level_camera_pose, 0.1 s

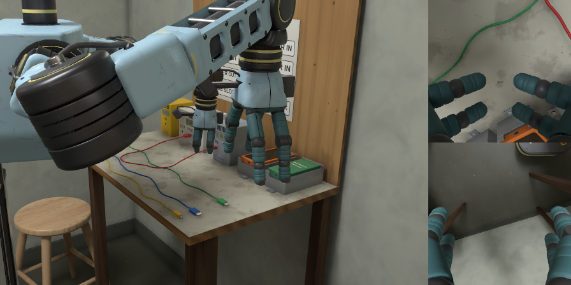R 66 237 642, 0 100 0, -29 0 96, 112, tips 19 -66 131, 19 66 131, -19 66 131, -19 -66 131. L -18 440 1223, -2 100 2, 5 -2 100, 25, tips 19 20 109, 19 -21 109, -19 -21 109, -19 21 109. Base. Camera 520, 1 32 95, 100 -2 0
R517559411500600500471500596112t500500500i500500500m500500500r500500500 L495610556498600502505498600025t500500500i500500500m500500500r500500500 B500500500

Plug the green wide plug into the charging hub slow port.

L498611544497600502537499593025
